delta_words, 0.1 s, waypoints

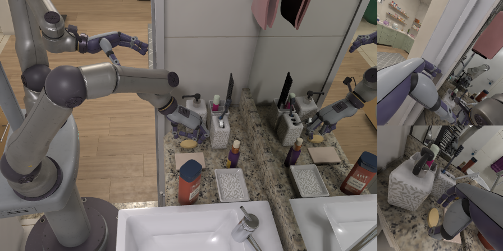R 39 838 770, 2 100 0, 99 -2 -15, 68, tips 17 9 137, 26 94 138, 5 94 138, -11 31 88. L -157 621 920, 80 36 -48, -56 14 -82, 106, tips 17 12 136, 28 -115 137, 5 -116 138, -18 -116 134. Camera 883, 3 71 70, 100 -5 0

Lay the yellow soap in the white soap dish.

R right 1 down 6 cw 1 open 5t500498500i500502500m500503500r500499499 L right 0
